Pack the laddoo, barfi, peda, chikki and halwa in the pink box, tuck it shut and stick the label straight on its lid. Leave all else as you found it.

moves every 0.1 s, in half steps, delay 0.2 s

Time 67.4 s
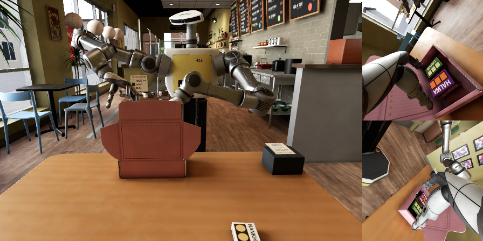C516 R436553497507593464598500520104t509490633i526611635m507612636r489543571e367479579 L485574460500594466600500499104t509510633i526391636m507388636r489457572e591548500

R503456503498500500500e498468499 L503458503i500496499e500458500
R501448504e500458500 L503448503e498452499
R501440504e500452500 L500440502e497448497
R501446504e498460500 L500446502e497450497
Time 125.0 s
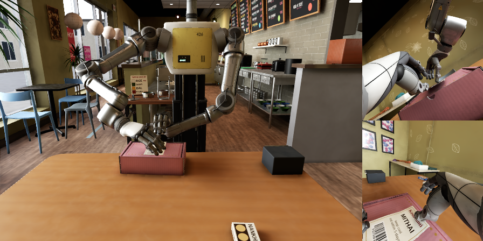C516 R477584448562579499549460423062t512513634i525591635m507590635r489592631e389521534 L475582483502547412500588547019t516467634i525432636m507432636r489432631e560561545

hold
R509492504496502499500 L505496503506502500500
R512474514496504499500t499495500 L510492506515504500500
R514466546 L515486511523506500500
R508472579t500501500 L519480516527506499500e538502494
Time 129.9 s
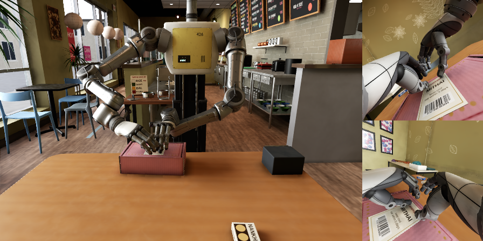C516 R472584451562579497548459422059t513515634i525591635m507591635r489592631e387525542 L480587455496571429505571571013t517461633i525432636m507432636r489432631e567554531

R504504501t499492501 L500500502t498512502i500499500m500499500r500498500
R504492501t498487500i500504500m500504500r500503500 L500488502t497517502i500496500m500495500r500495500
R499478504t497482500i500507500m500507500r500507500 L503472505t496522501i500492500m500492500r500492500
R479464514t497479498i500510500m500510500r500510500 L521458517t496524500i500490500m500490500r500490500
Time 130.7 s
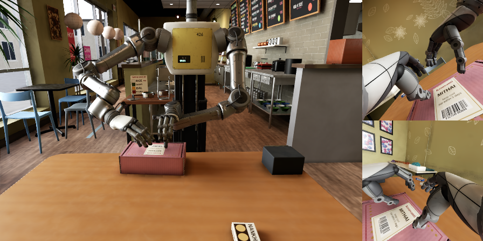C516 R463576454562579496548458423098t509491633i525605636m507605636r489605631e379519548 L487577460495571430505570571058t512492634i525417636m507417636r489416631e577556532

R415458540 L575458559t499505501i500489500m500490500r500490500e574506522
R423462536 L567464553t499508500i500489500m500490500r500489500e564504523
R438468530 L555470544t499509500i500490500m500489500r500489500e550502518
R463480518 L534484526t498510500i500490500m500489500r500489500
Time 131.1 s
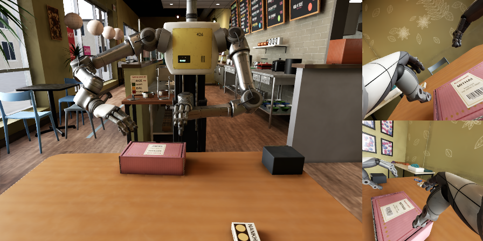C516 R446568463562579496548458423099t509494634i525609636m507608635r489609631e371513561 L502569472495571430505570571076t511495634i525403636m507403635r489403631e593557537

Rr500501500 L513494511t499508500i500492500m500492500r500492500
hold
hold
R503498503
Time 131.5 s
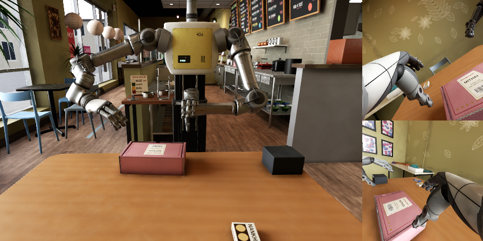C516 R441565465562578496548458423099t509494634i525609636m507608635r489609631e370512564 L506567475495571430505570571098t509506634i525392636m507392635r489391631e596557538

hold
L503498505
R503498503 L503498505
hold
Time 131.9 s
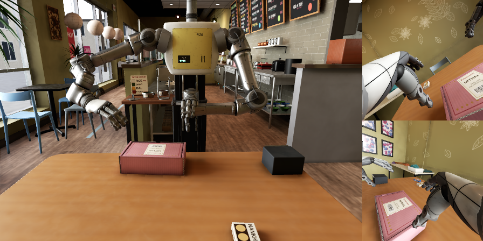C516 R441565465562578496548458423099t509494634i525609636m507608635r489609631e370512564 L506567475496571430505570571098t509506634i525391636m507392635r489391631e596557539

hold
R501498504
hold
hold
hold
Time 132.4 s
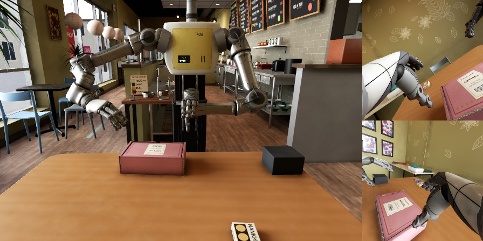C516 R441565465562578496548458423099t509494634i525609636m507608635r489609631e370511564 L506567476496571430505570571098t509506634i525391636m507392635r489391631e596557539

hold
hold
hold
hold
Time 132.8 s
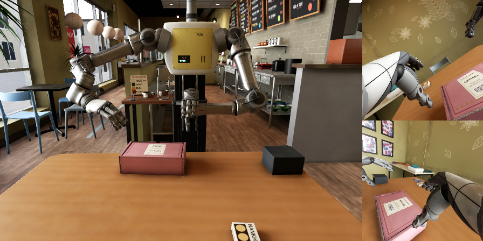C516 R441565465562578496548458423099t509494634i525609636m507608635r489609631e370511564 L506567476496571430505570571098t509506634i525391636m507392635r489391631e596557539

hold
hold
hold
hold
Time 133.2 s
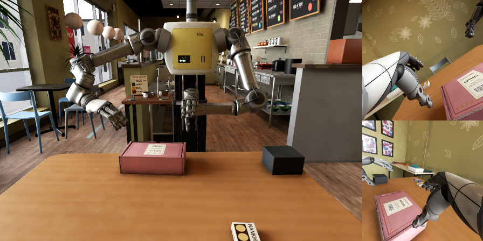C516 R441565465562578496548458423099t509494634i525609636m507608635r489609631e370511564 L506567476496571430505570571098t509506634i525391636m507392635r489391631e596557539

done
